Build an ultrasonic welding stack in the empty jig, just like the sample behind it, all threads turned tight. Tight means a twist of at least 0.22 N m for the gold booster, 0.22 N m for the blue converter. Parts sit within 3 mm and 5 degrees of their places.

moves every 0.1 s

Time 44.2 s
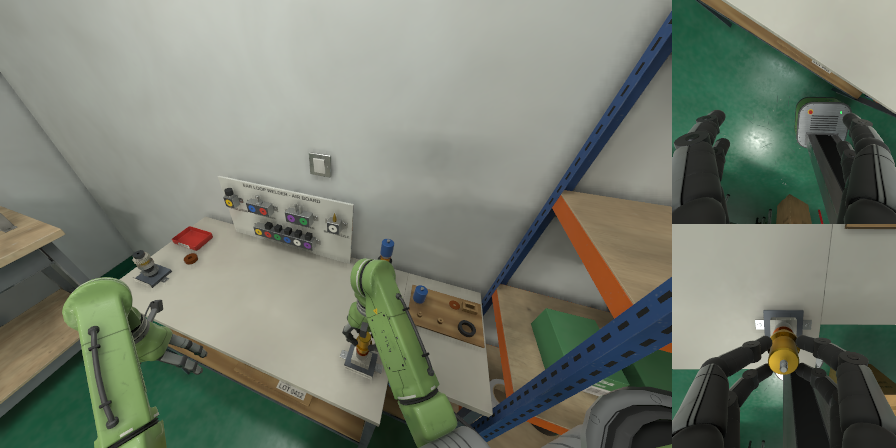C538 R519662327501600500597499477024t518481647i518521646m482521646r482479647e543620257 L401651305500600500599500512126t518574647i518426647m482426647r482574647e441615245

R501500499500449500500e500499500
R501499499500468500500t500506500i500496500m500495500r500505500
Rt500500499i500496500m500495500r500505500
Rt500499500i500496501m500495500r500505500
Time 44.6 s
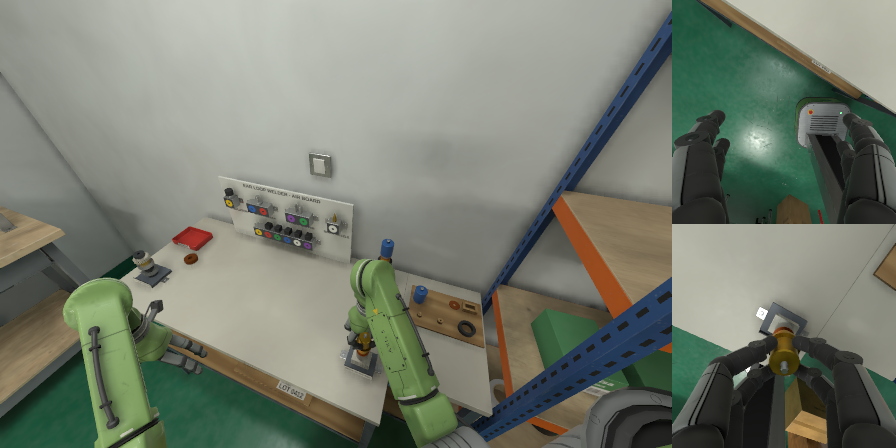C538 R520662327501600500599499516015t518485647i518516646m482516647r482484647e543620257 L401651305500600500599500512126t518574647i518426647m482426647r482574647e441616245

Ri500496501m500501500r500501500
Ri500495500m500501500
R501500499500504501500t500503499i500497498m500496498r500505498
R501500499500523501500t500507497i500492496m500489496r500512495
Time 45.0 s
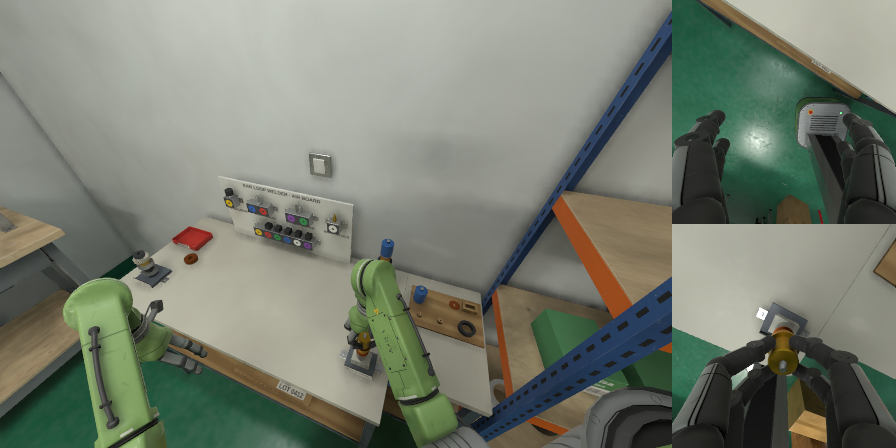C538 R520662327500600500600500508013t518484647i518514647m482515646r482485647e544620257 L401651305500600500599500512126t518574647i518426647m482426647r482574647e441616245

R500500499500543500500t500509496i500490495m500486495r500515494
R500499500500553500500t500508497m500488496r500512495
R501499500500555500500t500508497i500489495m500488495r500513495e499505502
R501499499500555500500t500508497i500487495m500486495r500514495e500500501
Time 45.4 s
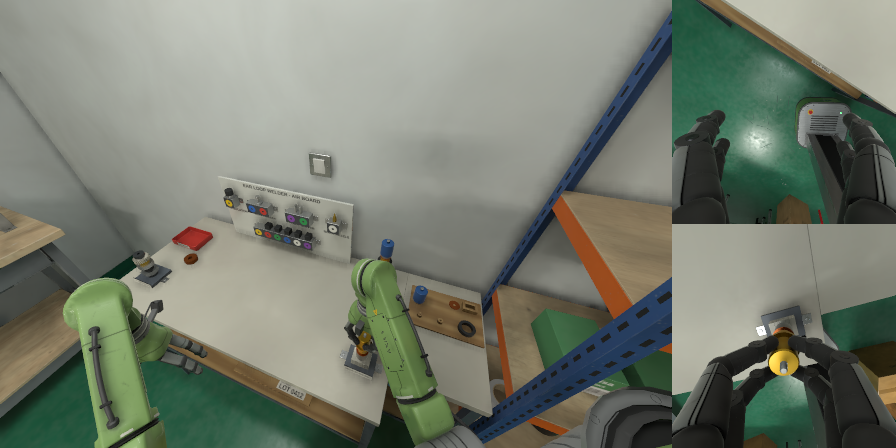C538 R520662327500600499576500435010t519487646i518512646m482513646r482487646e543623257 L401651305500600500599500512126t518574647i518426647m482426647r482574647e441616245

R500499499500554499500t500509496i500486494m500485494r500516493e500500500
R500499499500555499500e500500500
R501499499500555500500e500499500
R501499499500555500500e500499500
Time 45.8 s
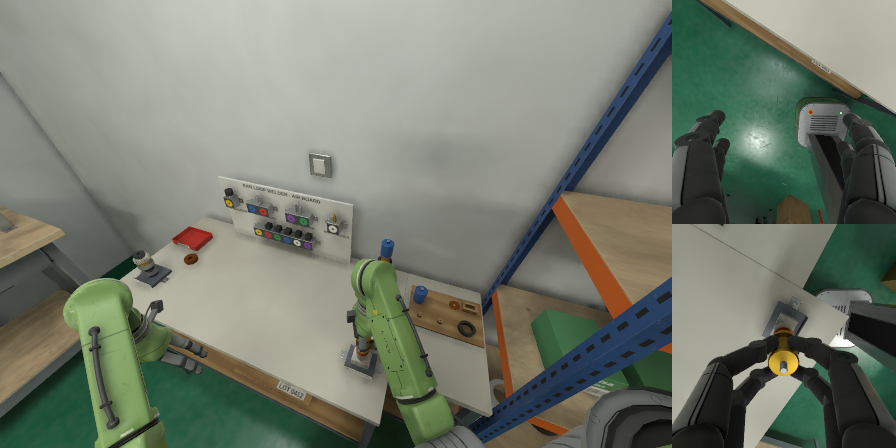C538 R520662327500600499504499400009t519488645i518512646m482512646r482487646e543623257 L401651305500600500599500512126t518574647i518426647m482426647r482574647e441616245

R501499499500555500500e500500500
R501499499500555500500e500500500
R501499499500554500500e500499500
R501499499500554499500e500499500
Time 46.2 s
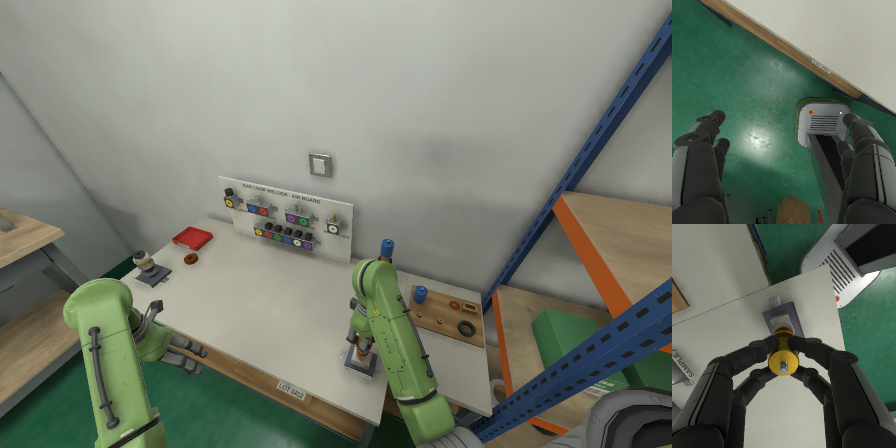C538 R520662327499600500429500430009t519488645i518512646m482512646r482487646e543623257 L401651305500600500599500512126t518574647i518426647m482426647r482574647e441616245

R500499499500555499500e500499501
R500499499500555500500e500500501
R501499499500555500500e500500500
R501499499500555500500e500499500
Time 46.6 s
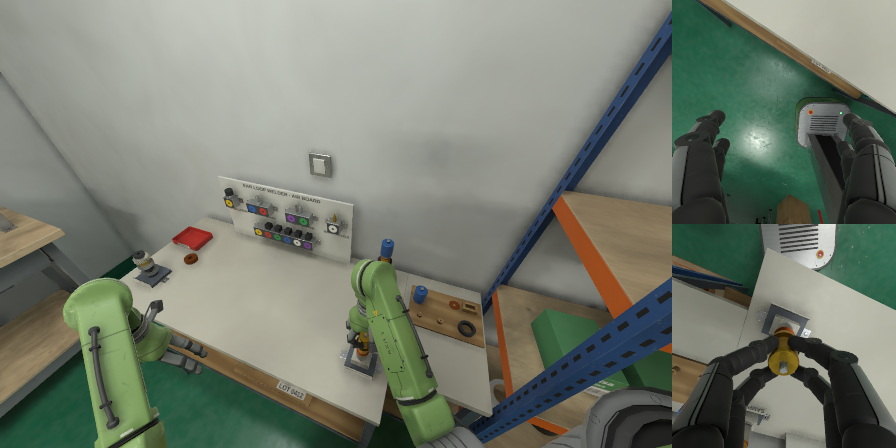C538 R520662327500600500400500505009t519488645i518512646m482512646r482487646e543623257 L401651305500600500599500512126t518574647i518426647m482426647r482574647e441616245

R500499499500555500500e500499500
R500500498500555500500e500499501
R501500499500555500500e500500500
R501499499500555501500e500500501
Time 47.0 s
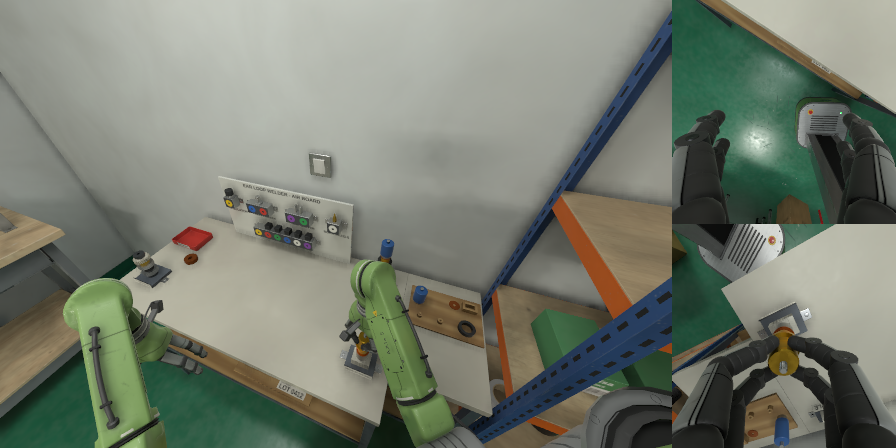C538 R520663327500600500437500578008t519488645i518512646m482512646r482487646e543623257 L401651305500600500599500512126t518574647i518426647m482426647r482574647e441616245

R501499499500555501500e500500501
R500500498500554500500e500500501
R500500498500554500500t499506498i501489496m501488496r501512496e500500501
R500499499500555500500t500502500i500496499m500496499r500504499
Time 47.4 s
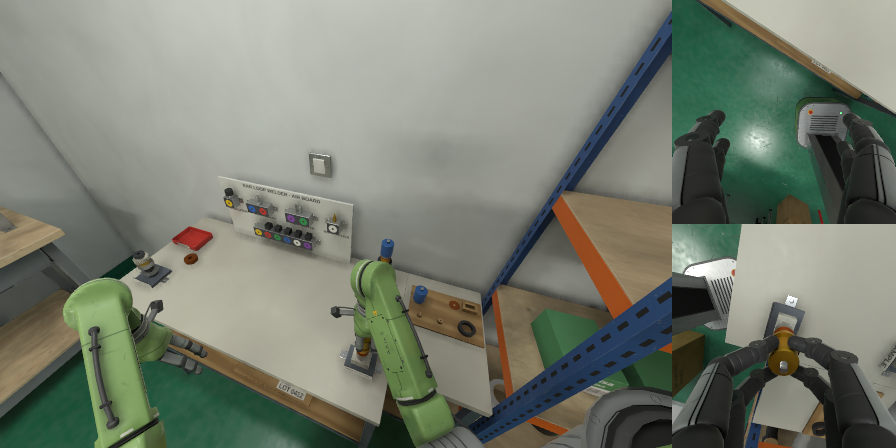C538 R519662327500600500514500599009t519488645i518512646m482512646r482487646e543623257 L401651305500600500599500512126t518574647i518426647m482426647r482574647e441616245

R501499499500552500500t500499500i500501500m500501500r500499500
R501500499500532500500t500499500i500501500m500501500r500499500
Rt500498499i500502499m500502499r500498499
Rt500498500i500502500m500502500r500498500
